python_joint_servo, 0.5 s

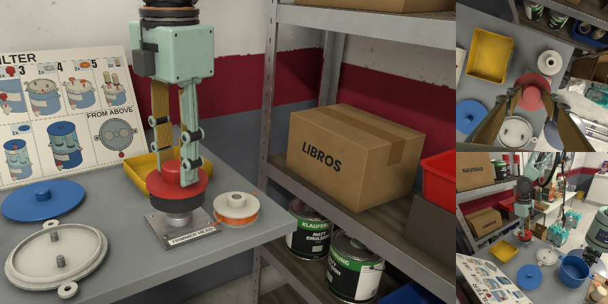R joints 41 43 106 0 31 -143, 598 -500 122, 0 0 -100, -98 -21 0, 60. Torso joints 147. Camera 46 -275 423, 78 -47 -42, -51 -86 1
arm.servo_j([0.722, 0.750, 1.850, -0.002, 0.542, -2.499])
arm.gripper.move(0.060)
torso.move(0.147)

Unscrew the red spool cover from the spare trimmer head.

arm.servo_j([0.722, 0.750, 1.850, -0.001, 0.542, -1.680])
